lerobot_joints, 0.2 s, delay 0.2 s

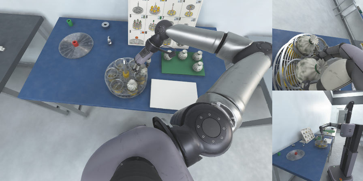R joints 94 76 76 111 -58 -65 -71, 393 -187 140, 0 -1 -100, -10 99 -1, 41, tips 12 12 105, 20 65 106, 6 65 105, -8 36 47. Torso joints 843. Base. Head -24 67. Camera 104 -25 641, 36 -16 -92, -41 -91 0
{"j1.pos": 94.2, "j2.pos": 76.0, "j3.pos": 76.4, "j4.pos": 111.5, "j5.pos": -57.9, "j6.pos": -65.4, "j7.pos": -70.6, "grip.pos": 51, "thumb_x.pos": 12.2, "thumb_y.pos": 11.7, "thumb_z.pos": 104.6, "index_x.pos": 19.7, "index_y.pos": 64.9, "index_z.pos": 105.5, "middle_x.pos": 5.7, "middle_y.pos": 65.2, "middle_z.pos": 105.1, "ring_x.pos": -8.3, "ring_y.pos": 35.8, "ring_z.pos": 46.7, "t1.pos": 842.8, "forward.pos": 0.0, "left.pos": 0.0, "turn_left.pos": 0.0, "pan.pos": -23.9, "tilt.pos": 67.1}

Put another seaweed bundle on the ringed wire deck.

{"j1.pos": 92.4, "j2.pos": 74.9, "j3.pos": 74.8, "j4.pos": 111.5, "j5.pos": -58.7, "j6.pos": -61.8, "j7.pos": -71.6, "grip.pos": 32, "thumb_x.pos": 12.8, "thumb_y.pos": 23.2, "thumb_z.pos": 103.4, "index_x.pos": 19.1, "index_y.pos": 58.9, "index_z.pos": 104.9, "middle_x.pos": 5.6, "middle_y.pos": 59.9, "middle_z.pos": 104.1, "ring_x.pos": -8.2, "ring_y.pos": 35.8, "ring_z.pos": 46.6, "t1.pos": 842.8, "forward.pos": 0.1, "left.pos": 0.1, "turn_left.pos": 0.0, "pan.pos": -23.9, "tilt.pos": 67.0}
